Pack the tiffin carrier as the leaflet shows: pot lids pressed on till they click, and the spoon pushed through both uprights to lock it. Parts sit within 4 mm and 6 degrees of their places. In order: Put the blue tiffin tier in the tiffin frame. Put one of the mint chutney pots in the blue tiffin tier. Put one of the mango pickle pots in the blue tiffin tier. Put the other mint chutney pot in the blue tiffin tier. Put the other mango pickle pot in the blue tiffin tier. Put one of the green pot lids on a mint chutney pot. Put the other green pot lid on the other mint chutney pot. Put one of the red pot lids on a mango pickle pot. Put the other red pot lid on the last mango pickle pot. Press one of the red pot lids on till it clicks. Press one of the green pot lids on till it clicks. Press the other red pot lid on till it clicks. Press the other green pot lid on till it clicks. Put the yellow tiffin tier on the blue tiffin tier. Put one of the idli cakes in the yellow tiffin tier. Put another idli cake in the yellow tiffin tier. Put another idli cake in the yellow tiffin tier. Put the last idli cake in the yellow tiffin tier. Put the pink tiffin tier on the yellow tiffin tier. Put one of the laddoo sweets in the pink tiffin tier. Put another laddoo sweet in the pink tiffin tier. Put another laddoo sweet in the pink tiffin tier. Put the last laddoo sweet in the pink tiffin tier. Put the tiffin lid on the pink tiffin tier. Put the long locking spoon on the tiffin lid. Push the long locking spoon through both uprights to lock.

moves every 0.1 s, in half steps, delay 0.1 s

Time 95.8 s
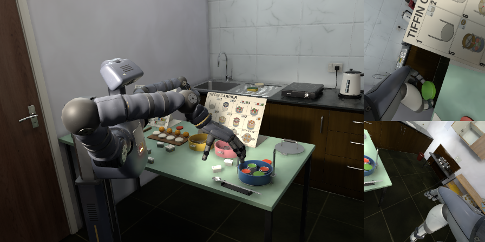C519 R526610468500600500599500490096t515488623i521606624m504606625r487607622l472604602e433555426 L513646752486594532408500460030t515485624i515425625m506455563r490458557l478459551e433606683

L532446411500504500500
L535460406500504500500e496500500
L536470400498504499500e504504502
L536472398498506499500
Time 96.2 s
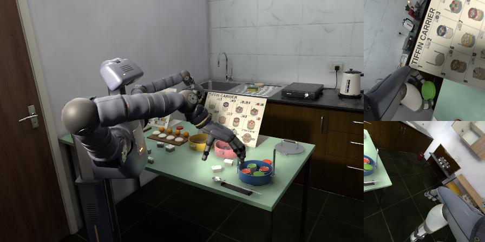C519 R526610468500600500599500490096t515488623i521606624m504606625r487607622l472604602e433555426 L521634730488594533407501463030t515485624i515425625m506455563r490458556l478459551e430605683

L536474398499506502500
L536474400499506502500
L536474400
L536476398498504499500
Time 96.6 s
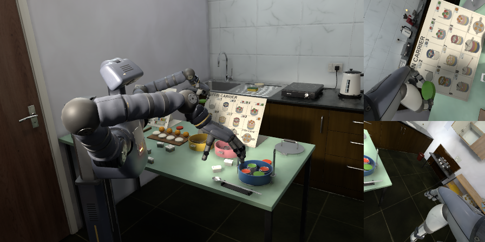C519 R526610468500600500599500490096t515488623i521606624m504606625r487607622l472604602e433555426 L528629711489594533406500467030t515485624i515425625m506455563r490458556l478459551e433605683

L536478398500506500500
L536480398499506502500
L537484396499506502500
L537488396
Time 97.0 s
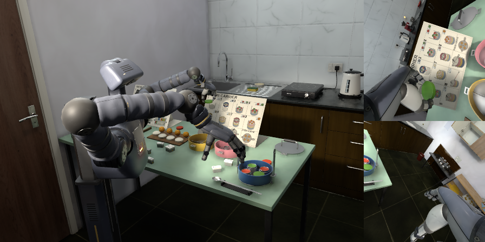C519 R525610468500600500599500490096t515488623i521606624m504606625r487607622l472604602e433555426 L537624686490594533404500471030t515485624i515425625m506455563r490458556l478459551e446606683

L537492396500504500500
L537494396498506499500
L537496396498506499500
Re500500500 L537500396500506500500e583502477
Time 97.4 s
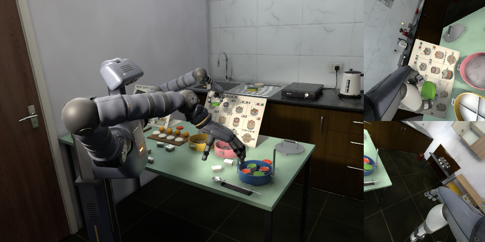C519 R526610468500600500599500490096t515488623i521606624m504606625r487607622l472604602e433555426 L544623667491594533404500474030t515485624i515425625m506455563r490458556l478459551e458608681

L537504396e584500471
L537506396500504500500
L537510396499506502500
L536514398499506502500
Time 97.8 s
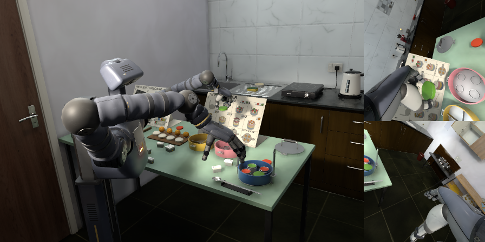C519 R526610468500600500599500490096t515488623i521606624m504606625r487607622l472604602e433555426 L552623644493594534403501477030t515485624i515425625m506455563r490458556l478459551e476608675

L536518398500506500500
L535520397500506500500
L535522397e572500441
L536524398498504499500e566496438
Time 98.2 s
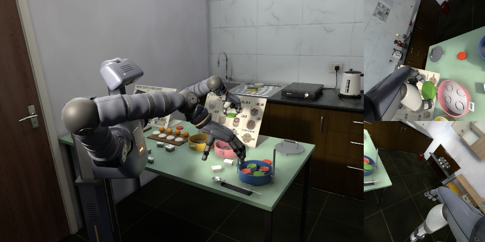C519 R526610468500600500599500490096t515488623i521606624m504606625r487607622l472604602e433555426 L560627622493594534402500481030t515485624i515425625m506455563r490458556l478459551e493610664

L536522398499506497500e560490437
L536524400500506500500e558492432
L536526400500506500500e556500427
L535534401500506500500e548510425
